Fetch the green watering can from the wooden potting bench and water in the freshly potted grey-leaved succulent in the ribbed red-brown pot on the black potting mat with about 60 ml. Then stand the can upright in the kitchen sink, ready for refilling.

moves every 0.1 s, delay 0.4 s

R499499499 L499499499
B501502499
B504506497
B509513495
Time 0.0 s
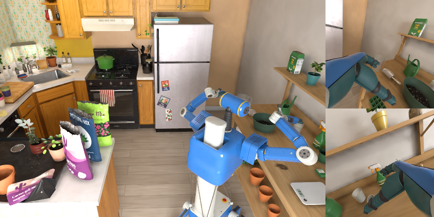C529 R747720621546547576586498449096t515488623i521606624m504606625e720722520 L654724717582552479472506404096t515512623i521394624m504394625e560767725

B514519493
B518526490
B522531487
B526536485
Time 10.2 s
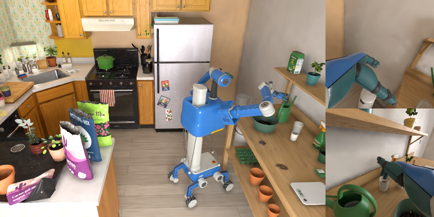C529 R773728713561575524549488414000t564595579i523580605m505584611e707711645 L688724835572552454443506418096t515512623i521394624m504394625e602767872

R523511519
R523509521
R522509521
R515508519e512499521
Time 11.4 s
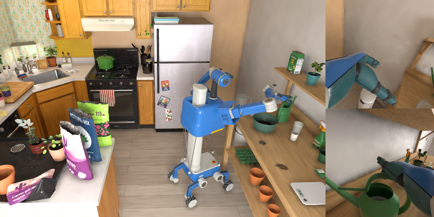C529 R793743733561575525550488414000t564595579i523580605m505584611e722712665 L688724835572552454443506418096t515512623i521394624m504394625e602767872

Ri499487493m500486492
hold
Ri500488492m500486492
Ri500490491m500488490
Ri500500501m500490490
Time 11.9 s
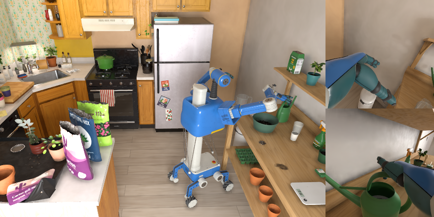C529 R793743734562575525550488414000t564595579i523580604m505584611e722713665 L688724835572552454443506418096t515512623i521394624m504394625e602767872

Rm500491489
Rm500493489
Rm500493489
Rm500493488
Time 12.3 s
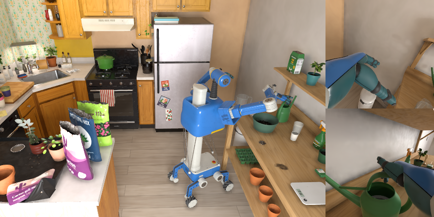C529 R793743733561575525550488414000t564595579i522564594m505564598e722713665 L688724835572553454443506418096t515512623i521394624m504394625e602767872

Rm500494488
Rm500495487
Ri500497498m501500500
Rt499501500m500500499
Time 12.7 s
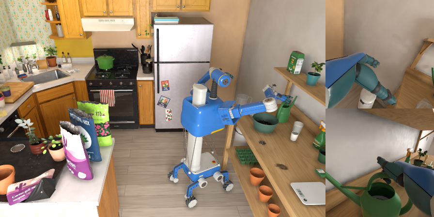C529 R793743733562575525550488414000t564595579i522568599m505555584e722713665 L688724835572552454443506418096t515512623i521394624m504394625e602767872

Rt496502500i500496497m500500499
Rt494503499i500496497m500500499
Rt494503499i500496497m500500499
Rt495502499i500497497m500500498
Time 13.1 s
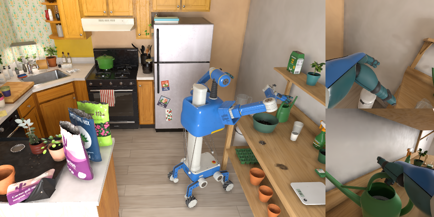C529 R793743733562575525550488414000t564595579i522567598m505550575e722713665 L688724835572553454443506418096t515512623i521394624m504394625e602767872

Rt496502499i500496496m500500499
Rm500500499
Ri500497497m500500499
Rt499500500m500500498
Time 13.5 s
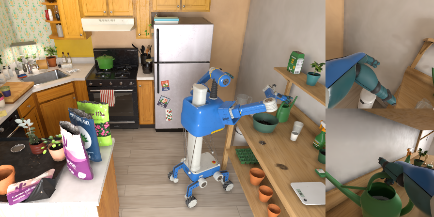C529 R793743733561575525550488414000t558598579i522563595m505549574e722713665 L688724835572553454443506418096t515512623i521394624m504394625e602767872

Rt499500500i500498498
Rm500500498
Ri500498498m500500498
hold
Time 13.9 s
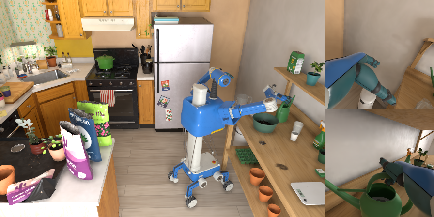C529 R794744734561575525550488414000t555600578i522560593m505549572e722713665 L688724835572553454443506418096t515512623i521394624m504394625e602767872

Ri500498498m500500498
Rm500500498
R498496499i500498498
R497495499m500500498
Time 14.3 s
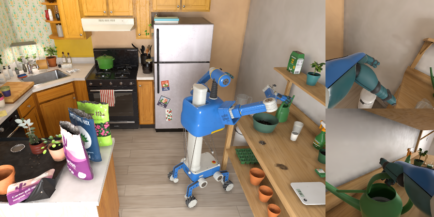C529 R794744734562575525550488414000t554600578i522558593m505548570e722713665 L688724835572553454443506418096t515512623i521394624m504394625e602767872

Ri500498498
R497495499m500500498
R498496499i500498498m500500498
hold
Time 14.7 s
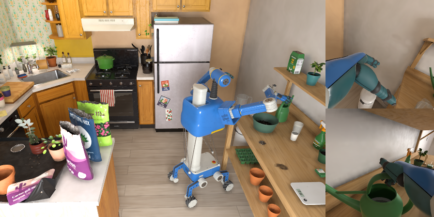C529 R794743733562575525550488414000t554600578i522557592m505547569e722713665 L688724835572553454443506418096t515512623i521394624m504394625e602767872

Ri500498498m500500498
R496490499m500500498
R494482499i500498498
R491472499500499500500m500500498
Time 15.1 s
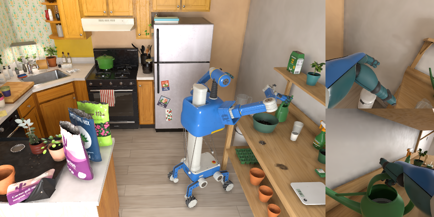C529 R793743733562575525550488414000t554600578i522556591m505546568e722713665 L688724835572553454443506418096t515512623i521394624m504394625e602767872

R487465499i500498496m500501499
R483461499500497500500i500498496
R480459499500494500500i500498495m500501498
R478460498500492500500i500497495
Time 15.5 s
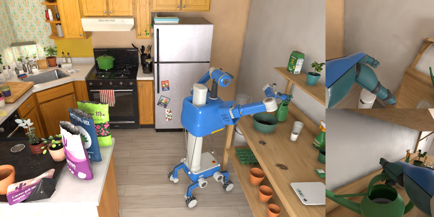C529 R792739733562575526550488414000t554600578i522554591m505546567e721712665 L688724835572553454443506418096t515512623i521394624m504394625e602767872

R477461497500492500500i500497495m500501498
R474463497500490500500i500497494m500501497
R471466498500487501500
R467469498500484501500i500497495m500501496e482495480
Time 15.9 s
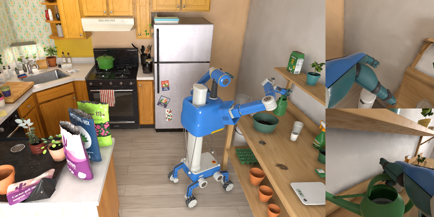C529 R786724733560574529555488417000t554600578i522552588m505546566e718708663 L688724835572553454443506418096t515512623i521394624m504394625e602767872

R464472497500482500500i500497495m500501496
R464474497500482500500i500498495m500501496
R465474498500482500500i500498495m500501496
R470477503500481501500i500498495m500501496
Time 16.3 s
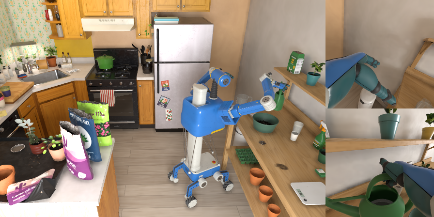C529 R775710733554575539568488428000t554600578i522550585m505545563e713705657 L688724835572553454443506418096t515512623i521394624m504394625e602767872

R476480510500480501500i500498495m500501496
R481483515500480501500i500498495m501502496
R484485518500480500500i500498495m501502496
R486486519501481500500i500498495
